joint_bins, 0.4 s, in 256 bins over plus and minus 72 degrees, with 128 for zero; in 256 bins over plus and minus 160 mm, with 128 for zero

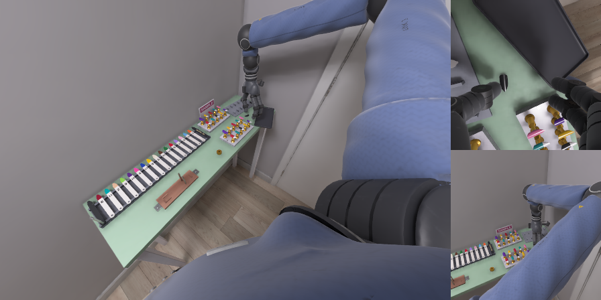R joints 120 49 -134 96 -78 24 -54, 722 -473 48, -21 -1 -98, -98 -6 21, 73, tips 0 -49 176, 15 47 177, -15 47 176. Torso joints 603. Base. Camera 127 -39 574, 58 -27 -77, -42 -91 0

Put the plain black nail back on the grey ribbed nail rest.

129 134 129 134 140 114 129 63 128 136 119 128 117 121 128 117 121 128 128 128 128
